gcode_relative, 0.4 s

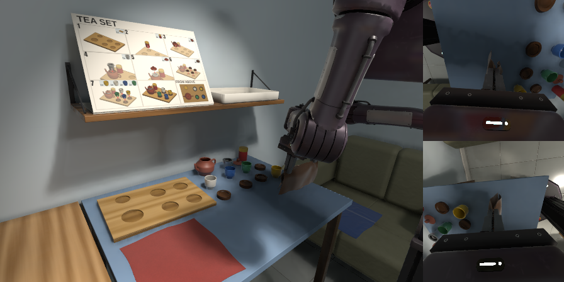R 349 -244 137, 13 0 -99, -99 0 -13, 2. L 345 -50 136, 13 1 -99, 99 1 13, 3. Base. Camera -109 695 502, 74 -59 -31, -61 -79 5

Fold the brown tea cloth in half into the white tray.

T1 G91 G1 X25.6 Y4.2 Z43.1 A0.0 B-6.9 C0.0 S0.0
T2 G91 G1 X26.3 Y3.9 Z43.0 A-0.1 B-7.0 C0.0 S0.2
